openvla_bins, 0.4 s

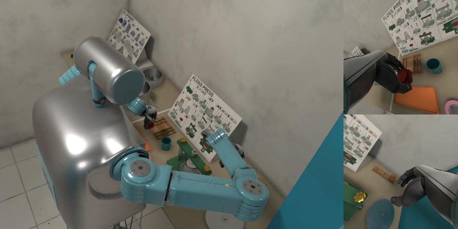R 236 200 1247, -10 73 68, 89 -23 38, 43, tips 15 18 124, 24 76 126, 6 76 126. L -115 45 1558, -9 72 69, -43 60 -68, 47, tips 15 -13 124, 24 -75 125, 6 -75 125. Base. Camera 1264, 10 -73 -68

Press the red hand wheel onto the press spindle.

154 150 113 133 91 93 116 128 128 128 128 128 128 128 128 128 183 147 76 125 149 149 87 128 128 128 128 128 128 128 128 128 128 128 128
